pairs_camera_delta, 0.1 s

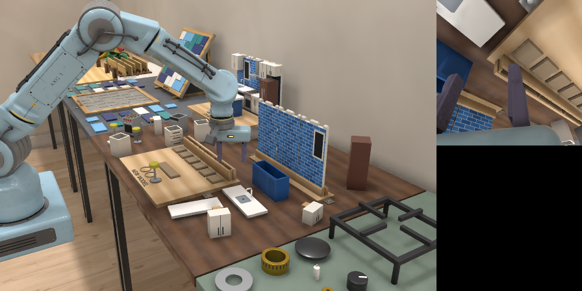R 10 31 1144, 1 92 38, -100 -3 10, 55. Base. Camera 568, -2 -92 -38

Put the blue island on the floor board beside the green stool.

position x=+59 y=+5 z=-16 rotation rx=-0.4 ry=-14.8 rz=-6.1 | base forward=+0 left=+0 turn_left=+0.0
